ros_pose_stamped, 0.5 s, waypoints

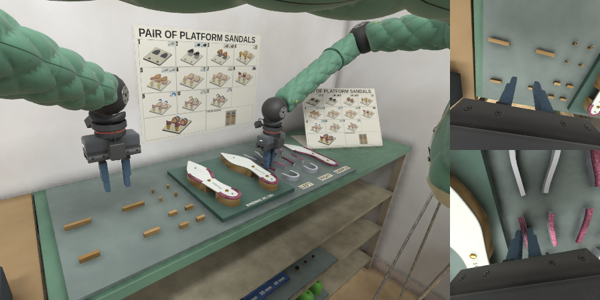R 628 -159 35, 0 0 -100, -10 -100 0, 11. L 709 382 131, 0 0 -100, -19 -98 0, 34. Camera 172 621 441, 61 -70 -37, -74 -67 4
right_pose: {position: {x: 0.6277, y: -0.1592, z: 0.0345}, orientation: {x: 0.999, y: -0.048, z: 0.000, w: 0.001}}
right_gripper: {position: 0.0113}
left_pose: {position: {x: 0.7085, y: 0.3818, z: 0.1309}, orientation: {x: -0.995, y: 0.098, z: 0.000, w: 0.001}}
left_gripper: {position: 0.0338}

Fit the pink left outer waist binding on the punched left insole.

right_pose: {position: {x: 0.6264, y: -0.1577, z: 0.0445}, orientation: {x: 0.999, y: -0.051, z: 0.000, w: 0.002}}
right_gripper: {position: 0.0054}
left_pose: {position: {x: 0.7092, y: 0.3824, z: 0.1312}, orientation: {x: -0.995, y: 0.098, z: 0.000, w: 0.001}}
